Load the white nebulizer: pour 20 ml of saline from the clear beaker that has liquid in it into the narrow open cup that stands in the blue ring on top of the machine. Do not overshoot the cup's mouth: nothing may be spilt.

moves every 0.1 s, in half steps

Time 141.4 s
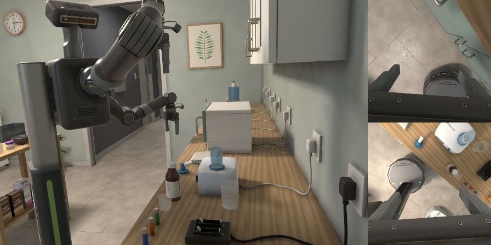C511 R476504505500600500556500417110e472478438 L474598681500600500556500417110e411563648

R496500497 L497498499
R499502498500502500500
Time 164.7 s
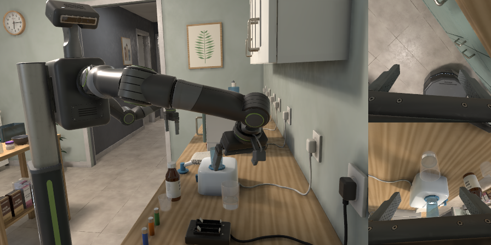C511 R533572448486582556403500476110e470509431 L474598681500600500556500417110e411563648

hold
hold
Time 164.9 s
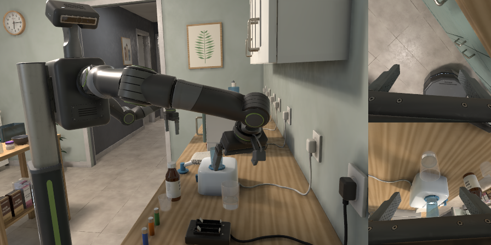C511 R533572448486582556403500476110e470509431 L474598681500600500556500417110e411563648

hold
hold
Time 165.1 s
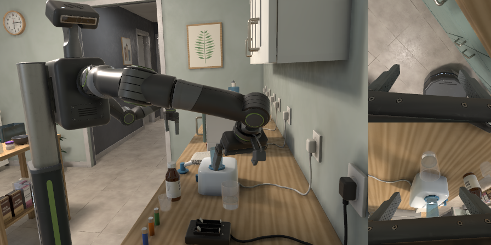C511 R533572448486582556403500476110e470509431 L474598681500600500556500417110e411563648

hold
hold
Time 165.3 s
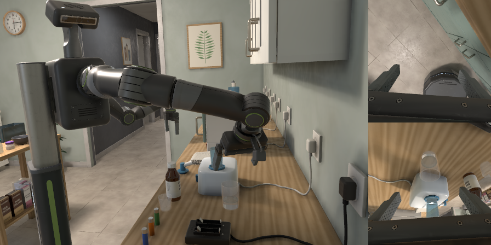C511 R533572448486582556403500476110e470509431 L474598681500600500556500417110e411563648

hold
hold
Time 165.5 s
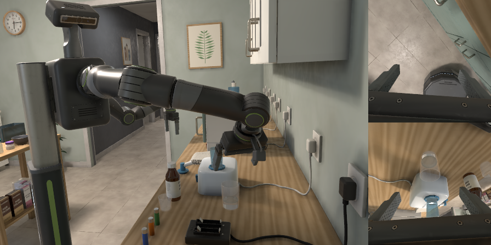C511 R533572448486582556403500476110e470509431 L474598681500600500556500417110e411563648

hold
hold
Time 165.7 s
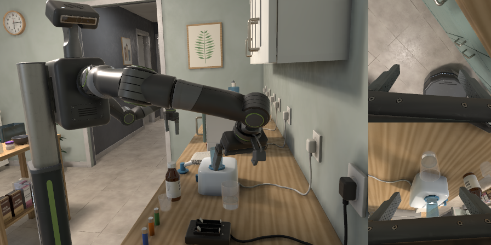C511 R533572448486582556403500476110e470509431 L474598681500600500556500417110e411563648

hold
hold
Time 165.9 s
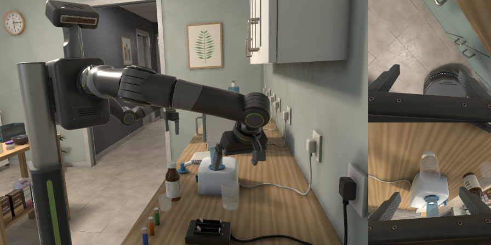C511 R533572448486582556403500476110e470509431 L474598681500600500556500417110e411563648

done
